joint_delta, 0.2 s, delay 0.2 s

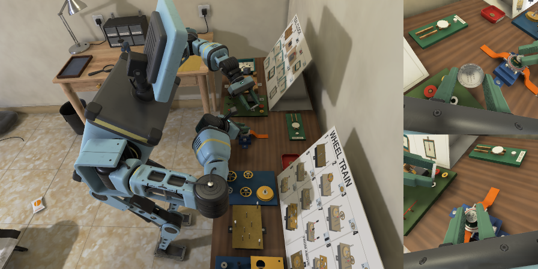R joints 122 17 -94 124 -145 66 78, 471 96 922, 60 56 -57, 67 -74 -2, 19. L joints 114 79 -84 128 -92 35 -2, 502 230 930, 53 -62 -58, -77 -64 -1, 42. Torso joints 331. Base. Camera 525 -734 1747, -20 68 -71, 98 15 -13

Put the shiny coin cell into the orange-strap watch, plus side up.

R483499493496476496504496 L500500500500500500500490 B500500500
